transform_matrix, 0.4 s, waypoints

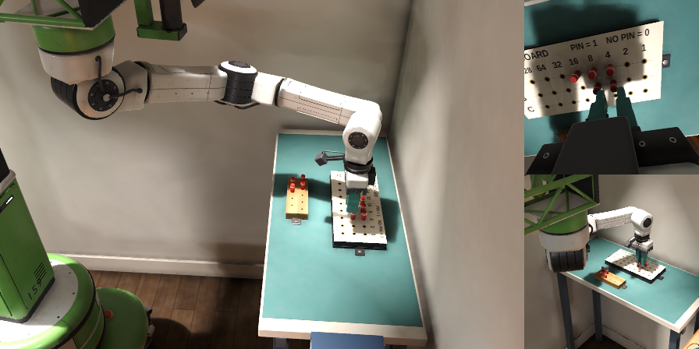R 873 189 892, 0 0 -100, 14 -99 0, 18. Base. Camera 861 -804 1778, -17 76 -63, 98 21 -1
matrix: 0.991 0.136 0.001 0.873 0.136 -0.991 0.000 0.189 0.001 0.001 -1.000 0.892; gripper: 0.018
base: 0.000 0.000 0.000

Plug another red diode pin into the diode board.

matrix: 0.991 0.137 0.000 0.737 0.137 -0.991 -0.001 0.250 0.000 0.001 -1.000 0.899
